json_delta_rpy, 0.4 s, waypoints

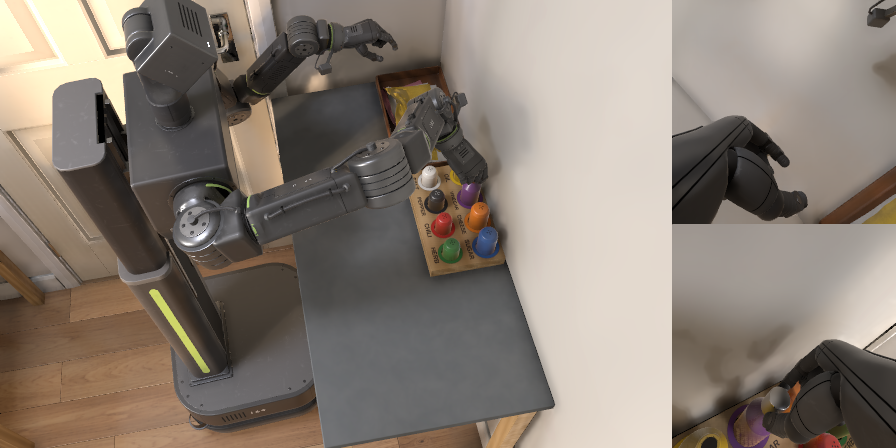R 615 -59 116, 19 8 -98, 46 -89 1, 12, tips 12 22 104, 13 56 106, 6 38 53, -8 35 47, -18 35 43. L 508 268 196, 62 -2 -79, -79 3 -62, 17, tips 12 -19 105, 13 -61 106, 5 -36 62, -8 -34 55, -18 -33 50. Base. Camera 216 -834 1311, 6 52 -85, 97 -22 -6

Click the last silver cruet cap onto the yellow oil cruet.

{"right": {"position": {"x": -0.2, "y": -1.0, "z": -0.7}, "grip": 0.25, "thumb": {"thumb_x": 0.0, "thumb_y": -5.0, "thumb_z": 0.0}, "index": {"index_x": 0.0, "index_y": 6.0, "index_z": 0.0}, "middle": {"middle_x": 0.0, "middle_y": -2.0, "middle_z": 6.1}, "ring": {"ring_x": 0.0, "ring_y": -1.0, "ring_z": 5.1}, "little": {"little_x": 0.0, "little_y": -1.0, "little_z": 4.1}}, "left": {"position": {"x": 0.2, "y": 0.0, "z": -0.1}, "grip": 0.22, "thumb": {"thumb_x": 0.1, "thumb_y": -0.5, "thumb_z": 0.0}, "index": {"index_x": -0.3, "index_y": -0.9, "index_z": 0.5}, "middle": {"middle_x": 0.0, "middle_y": 0.0, "middle_z": -0.6}, "ring": {"ring_x": -0.1, "ring_y": -0.1, "ring_z": -0.6}, "little": {"little_x": 0.4, "little_y": -0.1, "little_z": -0.6}}, "base": {"forward": 0.1, "left": 0.0, "turn_left": 0.0}}
